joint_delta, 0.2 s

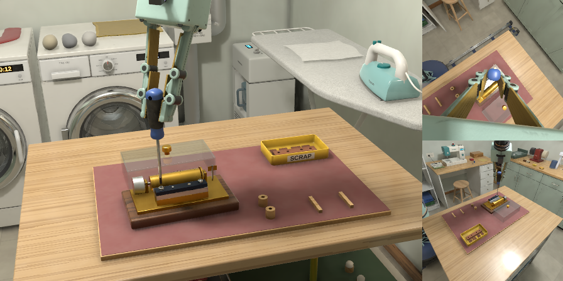R joints 46 33 97 26 53 -109, 659 -477 250, 25 24 -94, 74 -67 2, 31. Torso joints 145. Camera 755 580 652, -17 -90 -41, -98 20 -3

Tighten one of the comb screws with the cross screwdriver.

R494533433459593346470
